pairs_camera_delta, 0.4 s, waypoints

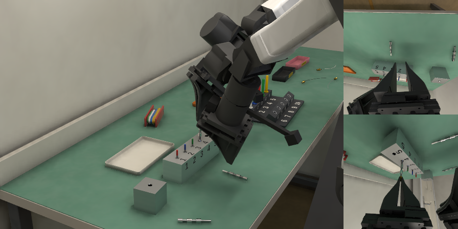R 70 9 1131, -64 76 11, 30 37 -88, 3. L 131 89 1020, -25 71 66, -44 52 -73, 24. Camera 1354, -1 -92 -39

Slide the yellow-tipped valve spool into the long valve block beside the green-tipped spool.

R: position x=-1 y=+4 z=+1 rotation rx=+0.3 ry=+0.4 rz=-1.0 grip=-3
